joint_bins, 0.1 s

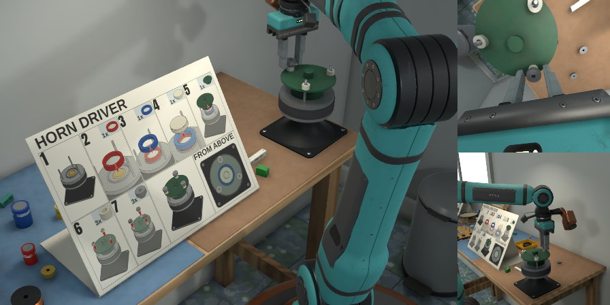R joints 26 -18 115 0 84 -20, 425 -179 178, 0 0 -100, 11 99 0, 34. Base. Camera -501 712 818, 65 -50 -58, -61 -79 0

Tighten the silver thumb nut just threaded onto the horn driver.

128 128 128 128 128 128 78 128 128 128
